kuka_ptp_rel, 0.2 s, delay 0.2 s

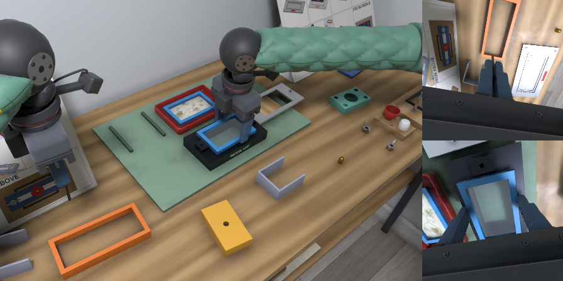R joints 102 49 -98 106 95 -88 -35, 773 -240 52, 3 -3 -100, -100 -1 -3, 75. L joints 104 44 -85 106 -74 99 147, 727 162 199, -1 -5 -100, -99 12 1, 4. Torso joints 452. Base. Camera 302 246 667, 53 -48 -70, -63 -78 6

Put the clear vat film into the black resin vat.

R: PTP_REL {A1 -0.19, A2 0.09, A3 0.14, A4 -0.09, A5 0.39, A6 0.06, A7 -0.64}
R: GRIP(62.2)
L: GRIP(0.0)
